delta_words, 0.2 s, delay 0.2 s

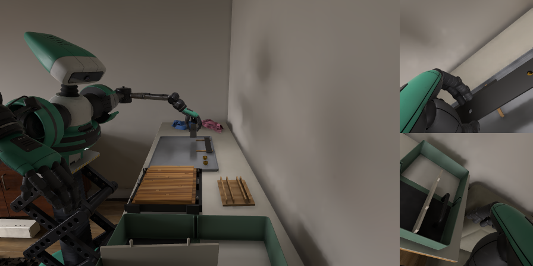R -297 269 420, -1 100 0, 98 1 -19, 96, tips 15 -12 123, 21 106 124, 4 106 125, -13 107 122, -28 104 102. L -36 422 1408, 7 100 0, -100 7 -2, 32, tips 15 -23 124, 24 -69 125, 6 -69 125, -10 -42 56, -22 -41 51. Base. Camera 566, 0 30 95, 100 0 0

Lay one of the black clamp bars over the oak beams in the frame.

R near 1 tipaway 0t500500500i500500500r500500500 L left 29 up 9 near 116 tipaway 0 close 15t501478494i499512497m500510497r499499499l500500500 B500500500
